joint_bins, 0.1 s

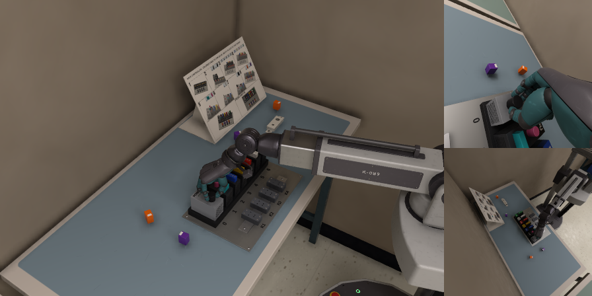R joints 3 87 79 19 -55 -31, 702 31 111, -1 1 -100, 92 38 0, 16, tips 15 33 121, 24 65 123, 5 63 122, -8 30 71, -17 30 62. Torso joints 698. Base. Camera 449 968 1142, 18 -74 -65, -97 -24 1

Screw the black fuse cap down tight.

121 128 126 94 129 187 3 128 128 128 128 128 128 128 128 129 128 128 127 128 128 128 128 128 128 128
